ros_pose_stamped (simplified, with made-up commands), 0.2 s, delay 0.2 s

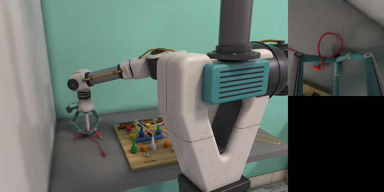R 677 147 -14, 0 0 -100, 99 -13 0, 0, tips 0 -5 171, 5 2 171, -3 3 171. Base. Camera -316 320 516, 86 -40 -31, -43 -90 -1
pose: {position: {x: 0.6767, y: 0.1465, z: -0.0139}, orientation: {x: 0.751, y: 0.660, z: 0.001, w: 0.001}}
gripper: {position: 0.0000}
thumb: {thumb_x: 0.0000, thumb_y: -0.0049, thumb_z: 0.1710}
index: {index_x: 0.0046, index_y: 0.0018, index_z: 0.1714}
middle: {middle_x: -0.0035, middle_y: 0.0032, middle_z: 0.1710}
base: {forward: 0.0000, left: 0.0000, turn_left: 0.000}

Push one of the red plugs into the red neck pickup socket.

pose: {position: {x: 0.6757, y: 0.1461, z: -0.0131}, orientation: {x: 0.751, y: 0.660, z: 0.001, w: 0.001}}
gripper: {position: 0.0802}
thumb: {thumb_x: 0.0000, thumb_y: -0.0492, thumb_z: 0.1954}
index: {index_x: 0.0424, index_y: 0.0246, index_z: 0.1949}
middle: {middle_x: -0.0418, middle_y: 0.0244, middle_z: 0.1948}
base: {forward: 0.0003, left: 0.0000, turn_left: 0.000}
